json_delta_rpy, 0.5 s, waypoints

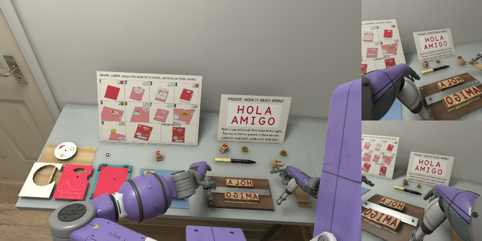R 433 -101 80, 0 47 -88, 100 0 0, 72, tips 15 -12 123, 15 106 123, 6 44 74, -10 40 66. L 431 136 77, -1 -47 -88, -100 0 1, 71, tips 15 12 123, 15 -104 124, 6 -43 74, -10 -40 66. Base. Camera -17 260 894, 67 -1 -74, 4 -100 5

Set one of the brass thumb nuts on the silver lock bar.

{"right": {"position": {"x": 47.5, "y": -28.3, "z": 13.1}, "rotation": {"roll": -7.3, "pitch": 0.1, "yaw": 8.0}, "grip": 0.51, "thumb": {"thumb_x": 0.1, "thumb_y": 15.9, "thumb_z": 1.5}, "index": {"index_x": 0.0, "index_y": -18.4, "index_z": 1.5}, "middle": {"middle_x": 0.0, "middle_y": -0.3, "middle_z": -0.8}, "ring": {"ring_x": 0.0, "ring_y": 0.2, "ring_z": -0.1}}, "left": {"position": {"x": -0.4, "y": -0.4, "z": 1.3}, "grip": 0.52, "thumb": {"thumb_x": 0.0, "thumb_y": -15.5, "thumb_z": 1.2}, "index": {"index_x": 0.0, "index_y": 16.4, "index_z": 1.0}, "middle": {"middle_x": 0.0, "middle_y": -0.2, "middle_z": -0.8}, "ring": {"ring_x": 0.0, "ring_y": 0.0, "ring_z": 0.1}}}
